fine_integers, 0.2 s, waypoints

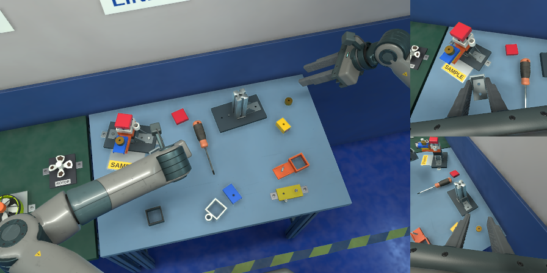R 719 -189 198, 37 53 -76, 82 -57 0, 42. L 600 284 113, 47 17 -87, 34 -94 0, 33. Base. Camera 154 213 1123, 43 -7 -90, -22 -98 -3
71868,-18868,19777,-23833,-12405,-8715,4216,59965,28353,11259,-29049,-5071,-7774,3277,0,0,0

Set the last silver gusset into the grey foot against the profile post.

71875,-18886,19765,-23835,-12408,-8712,4165,61901,25247,10746,-29983,-1936,-8131,2526,3,-10,-3
